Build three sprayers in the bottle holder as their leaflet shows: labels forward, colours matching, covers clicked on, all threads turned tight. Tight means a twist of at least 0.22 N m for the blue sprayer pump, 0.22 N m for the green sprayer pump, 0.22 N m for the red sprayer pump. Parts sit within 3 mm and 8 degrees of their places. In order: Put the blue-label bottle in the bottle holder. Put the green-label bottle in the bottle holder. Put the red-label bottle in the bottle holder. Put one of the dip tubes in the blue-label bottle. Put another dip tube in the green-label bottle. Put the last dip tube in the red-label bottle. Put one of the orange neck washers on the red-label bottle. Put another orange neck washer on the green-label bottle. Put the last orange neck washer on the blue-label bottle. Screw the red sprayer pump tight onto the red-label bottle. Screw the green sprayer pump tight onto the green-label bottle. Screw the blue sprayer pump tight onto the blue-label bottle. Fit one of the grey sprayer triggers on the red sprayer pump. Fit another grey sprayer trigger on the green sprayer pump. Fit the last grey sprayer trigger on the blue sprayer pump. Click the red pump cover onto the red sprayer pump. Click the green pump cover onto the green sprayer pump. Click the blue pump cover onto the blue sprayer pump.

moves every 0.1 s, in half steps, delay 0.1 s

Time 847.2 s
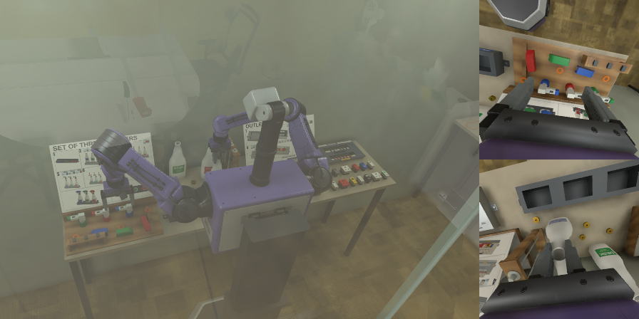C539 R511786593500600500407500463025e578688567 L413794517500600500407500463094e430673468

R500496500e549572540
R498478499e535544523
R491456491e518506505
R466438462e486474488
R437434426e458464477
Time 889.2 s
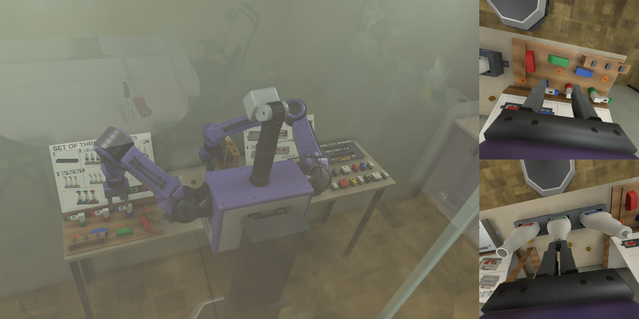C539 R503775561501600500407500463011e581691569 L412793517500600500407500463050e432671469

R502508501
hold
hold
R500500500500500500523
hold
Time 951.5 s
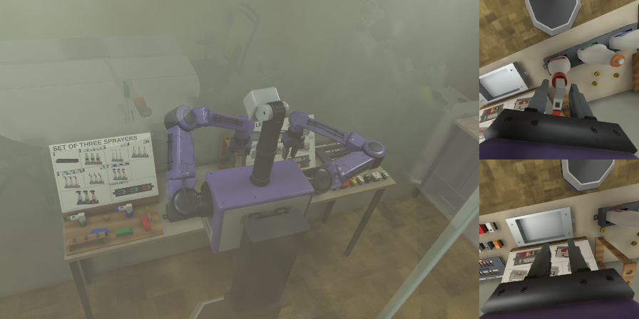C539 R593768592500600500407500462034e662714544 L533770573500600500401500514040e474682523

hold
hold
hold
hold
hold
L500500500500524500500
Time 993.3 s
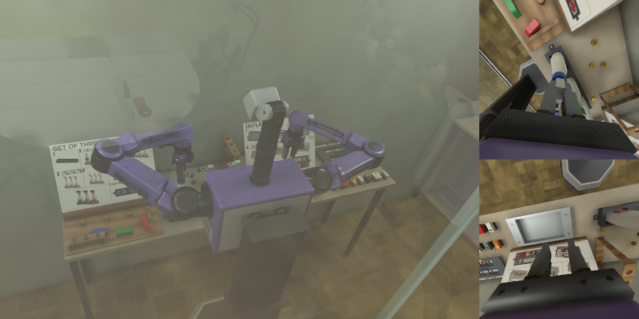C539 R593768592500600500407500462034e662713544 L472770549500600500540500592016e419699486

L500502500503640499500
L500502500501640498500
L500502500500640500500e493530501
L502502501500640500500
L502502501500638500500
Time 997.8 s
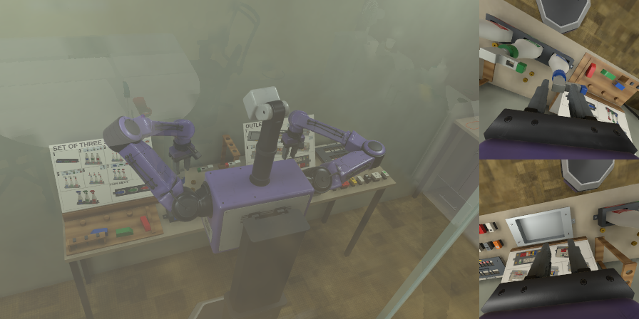C539 R592768592500600500407500462034e662713544 L472765549500600500428500430040e434672484

L500500500500362500500
L500500500500362500500e566450503
L500506500502368501500
L500514500502378501500e566466512
L500524500500400500500e556476518
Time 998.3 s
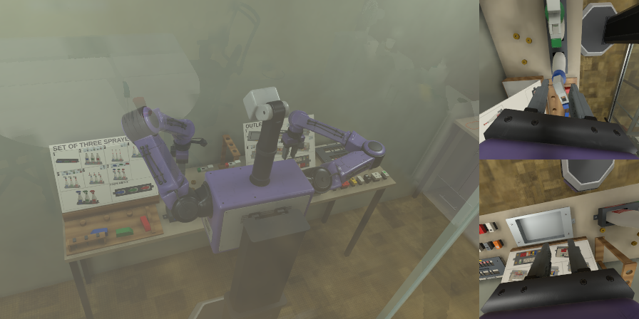C539 R592768592500600500407500462034e662713544 L472766549500600500523500403040e448662485

L500528500501428498500e539488521
L498524499501458498500e525494518
L498514499e510498510
L498506499500494500460e503500504
hold
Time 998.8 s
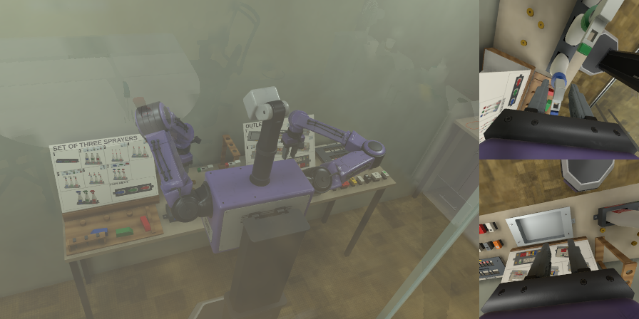C539 R592768592500600500407500462034e662713544 L472770549500600500562500421040e457658489

hold
hold
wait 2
L501500498500524500500
L501500498500548500500
L501500498500586500500e448524495
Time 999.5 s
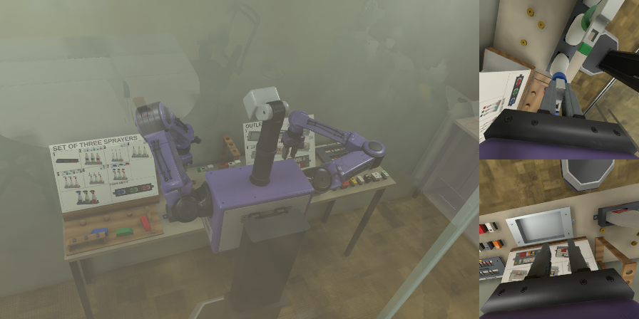C539 R592768592500600500407500462034e662713544 L472770549500600500560500420016e456659489

L500500500500612500500
L500500500500632500500e422546493
L499500502500638500500
L499500502500638500500e427556493
L499500502500638500500
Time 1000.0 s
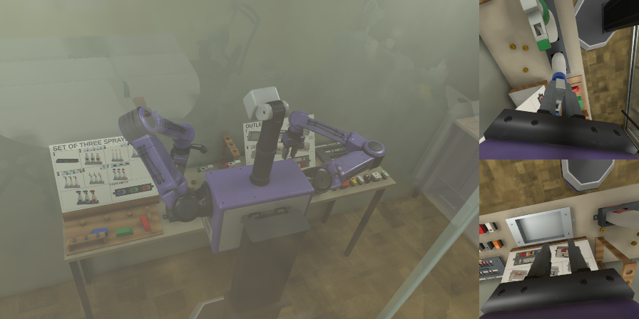C539 R592768592500600500407500462034e662713544 L472770549500600500482500402016e443666487

L500500500500640500500e439558495
L500500500500640500500
L500500500500640500500e450556496
L500500500500640500500
L500500500500640500500e461554497
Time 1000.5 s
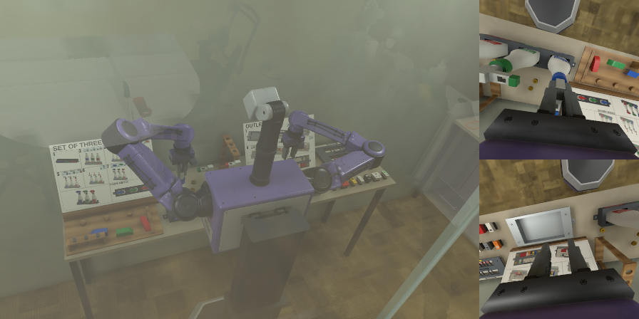C539 R592768592500600500407500462034e662713544 L472771549500600500405500467016e431678487

L502502501501640498500
L502502501501638498500e470550497
L500500500500640500500
L500500500500640500500e476544499
L500500500500640500500
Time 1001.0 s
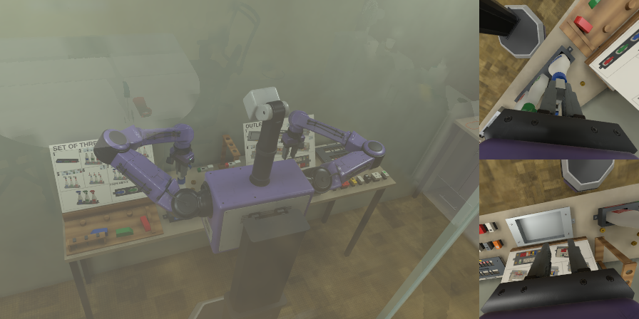C539 R592768592500600500407500462034e662714544 L472771549500600500425500567016e424688486

L500500500500640500500
L500500500500640500500e484540500
L501500498500640500500
L501502498500640500500
L501502498500640500500e488534498
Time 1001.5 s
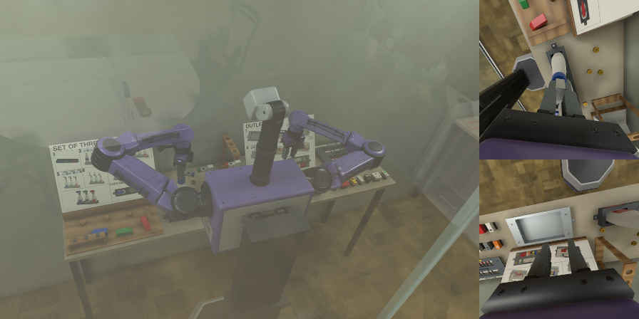C539 R592768592500600500407500462034e662713544 L472771549499600500522500598016e420697486

L500500500500640500500
L500500500500640500500
L500500500498640499500e491532500
L500500500498640499500
L500500500500640500500
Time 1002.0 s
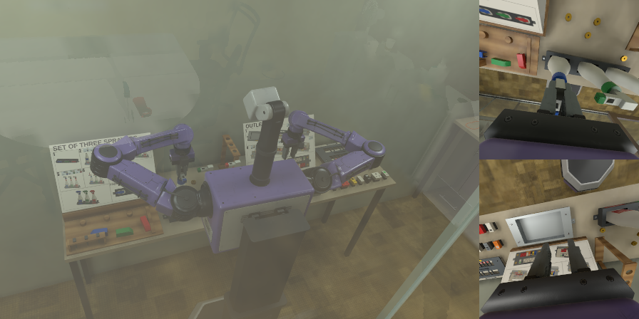C539 R592768592500600500407500462034e662713544 L472771549500600500596500528016e418704486

L499500497500640500500e494532499
L499500497500638500500
L498500499500626500500
L500502500500610500500
L500502500500582500500
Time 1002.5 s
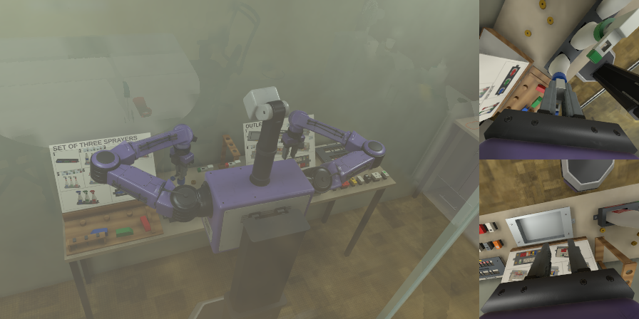C539 R592768592500600500407500462034e662713544 L472771549500600501573501432016e416710486

L500500500500558500500
L500500500500540500500
L500500500500534500500e499516502
L502500501500532500500e496544503
L500500500500530500500e497566505
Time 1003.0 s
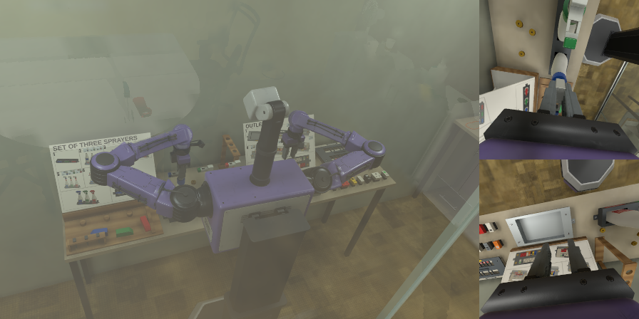C539 R592768592500600500407500462034e662713544 L472771549500600500535500406016e416712486

L500500500500522500500
Le501536498
L501500498500500500500e500502500
Le501490498
hold
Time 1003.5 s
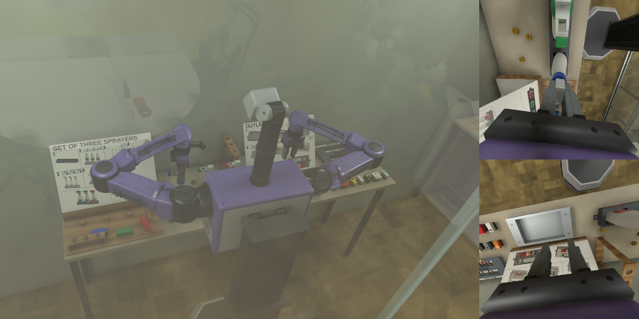C539 R592768592500600500407500462034e662714544 L472771549500600500523500403016e416721487

L500500500
hold
hold
L500498500500494500500
L500498500500486500500
L500498500500480500500
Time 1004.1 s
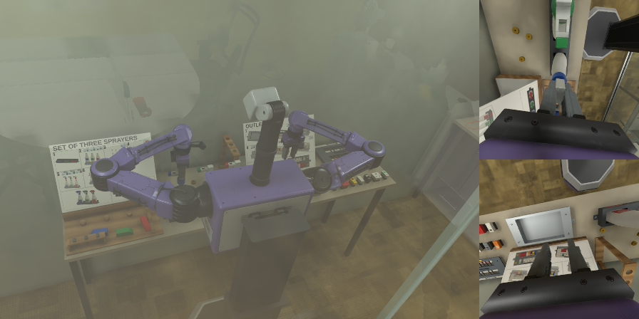C539 R592768592500600500407500462034e662713544 L472771549500600500524500403016e416719487

L500500500500478500500
L500500500500484500500
L500500500500490500500
hold
hold
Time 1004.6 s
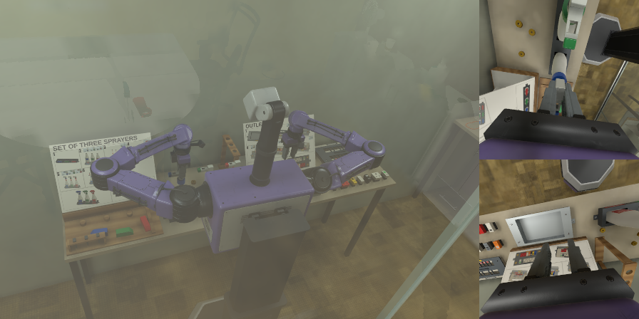C539 R592768592500600500407500462034e662713544 L472771549500600500537500407016e416718487

L500498500500500500518
hold
hold
hold
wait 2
L501480498
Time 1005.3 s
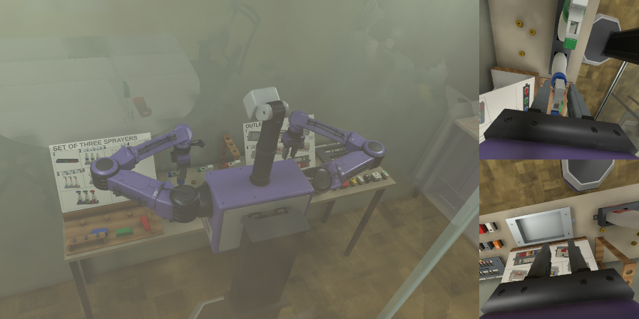C539 R592768592500600500407500462034e662713544 L472771549500600500537500407034e416718487

L499456497
L494418494500492500500e499468493
L482404488500480500497
L451440469500444500500
L419500448500408500500
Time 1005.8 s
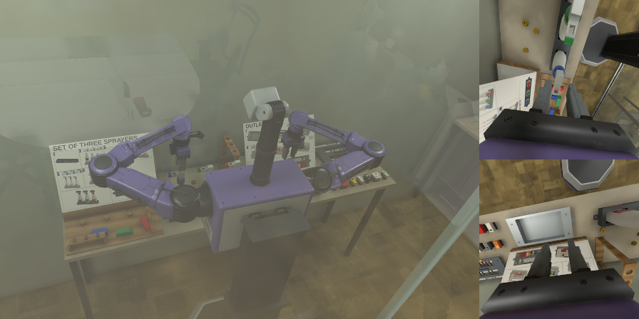C539 R593768592500600500407500462034e662713544 L471758548500600501544501410031e416714486

L396552431498382499500
L389572427498376499500
L391580428498376499500
L394584430499378502500
L398584432499378502500
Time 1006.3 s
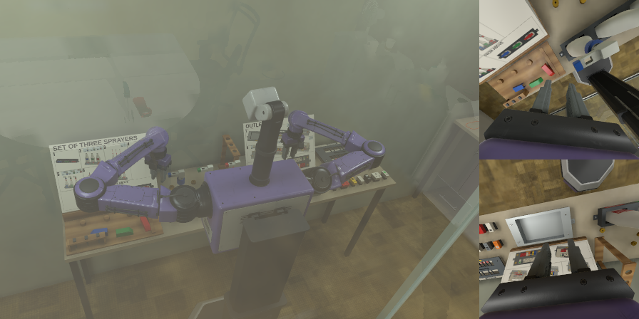C539 R592768592500600500407500462034e662713544 L448769534501600500597499476031e412716461

L396584431499380502500
L393584432500380500500
L393584432499380502500
L395584433499380502500
L396584431499380502500e525502441
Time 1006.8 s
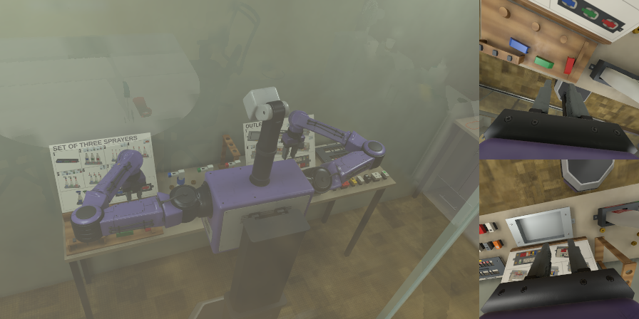C539 R592768592500600500407500462034e662713544 L426787519501600500578499563031e417723437

L396584431499380502500
L396582431499380502500
L399580435500384500500
L404576438502392501500
L422560452501412503500
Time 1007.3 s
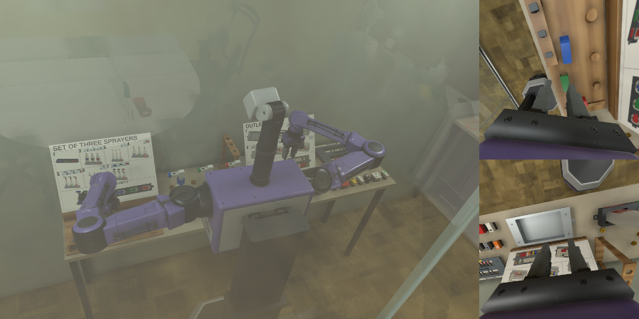C539 R592768592500600500407500462034e662714544 L403806504501600500499500600031e421723427

L445542466499438502500
L471522482499466502500
hold
hold
hold
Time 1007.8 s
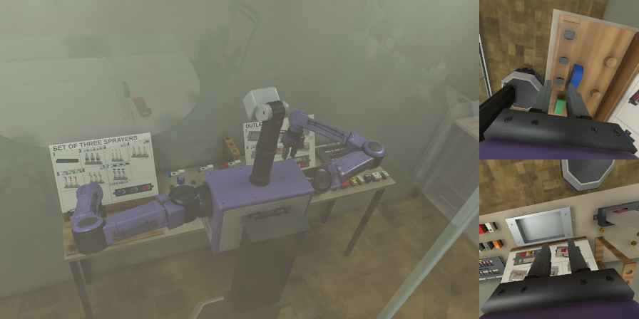C539 R592768592500600500407500462034e662714544 L394813498500600500463500593031e421723427

L499514502
L499528502
L499540502
L499536502
L500524500
hold
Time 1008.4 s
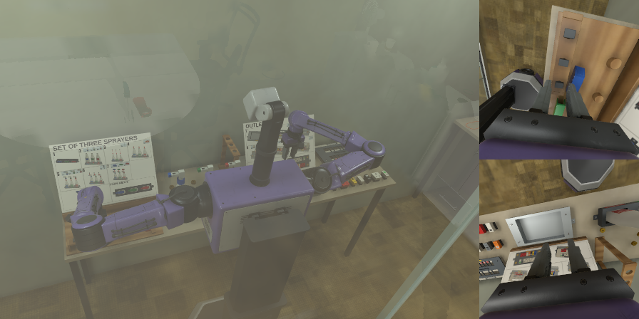C539 R592768592500600500407500462034e662714544 L393819498500600499463500593031e420724430

hold
hold
L500500500500500500469
hold
hold
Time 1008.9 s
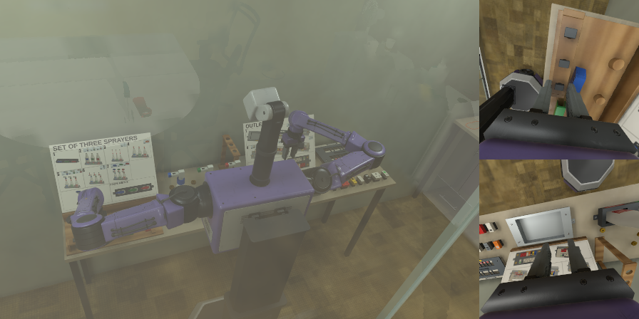C539 R592768592500600500407500462034e662714544 L394820498500600500463500593017e420724430

hold
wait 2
L500480500
L500454500
L500414500
L505386503
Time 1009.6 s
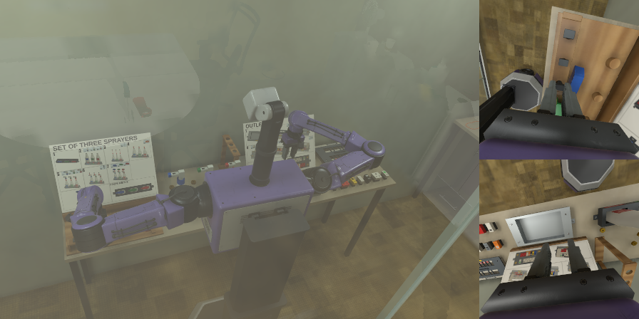C539 R592768592500600500407500462034e662714544 L393816498500600500463500593016e420724429

L528374515
L558382531
L589402550
L609418560
L619428566
